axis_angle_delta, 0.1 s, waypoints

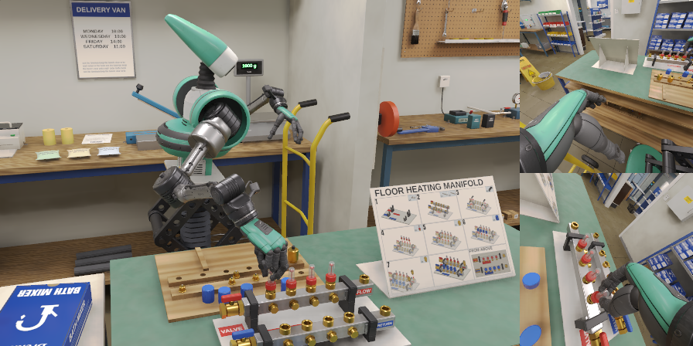R 17 -766 150, -1 0 -100, 72 -69 0, 6, tips 13 36 124, 24 57 126, 6 57 125, -10 40 63, -21 40 56. L 336 22 263, -39 -38 -84, -66 75 -3, 96, tips 15 12 123, 21 -106 124, 4 -106 125, -13 -107 122, -28 -104 102. Base. Camera -313 -1709 724, 29 90 -31, 95 -30 1

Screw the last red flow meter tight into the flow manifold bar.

right position: 0.1 -0.1 0.0; rotation: 0.01 0.00 -1.00 16.0; gripper: 0.0; thumb: 0.4 1.0 -0.3; index: -0.1 -0.6 -0.2; middle: 0.0 -0.4 -0.2; ring: 0.0 0.0 -0.2; little: 0.0 0.0 -0.2
left position: 0.1 0.0 0.1
base: 0.0 0.0 -0.1
